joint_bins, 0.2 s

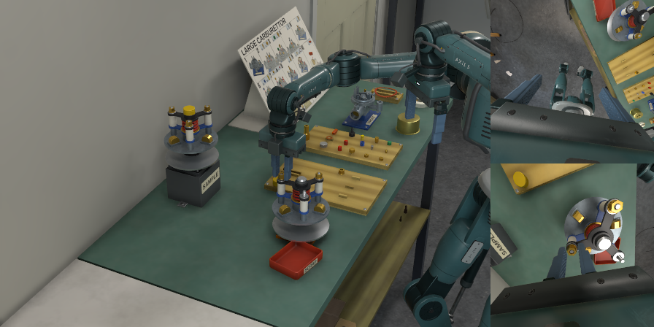R joints 86 23 -80 64 -98 96 0, 582 -154 170, 0 -1 -100, -65 76 -1, 23. L joints 133 32 -95 107 130 -97 76, 340 93 393, 0 0 -100, 0 -100 0, 110. Torso joints 433. Base. Camera 1136 1393 1198, -24 -82 -52, -96 29 -2

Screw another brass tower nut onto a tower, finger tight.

130 128 125 127 131 127 38 53 128 128 128 128 128 128 128 255 128 128 128 128
